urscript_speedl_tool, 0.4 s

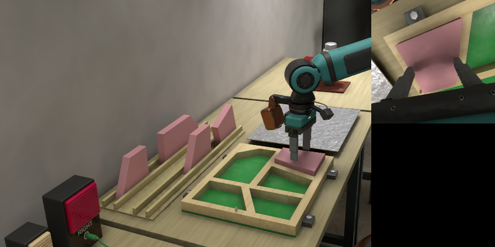R 296 583 1251, 0 100 0, -59 0 -80, 76. Base. Camera 646, -2 36 93, 100 6 0

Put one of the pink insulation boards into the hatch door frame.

speedl(in_tool([0.001, 0.000, 0.037, 0.00, 0.00, 0.00]), a=5)
rq_move(79)
set_base([0.000, 0.000, 0.000])
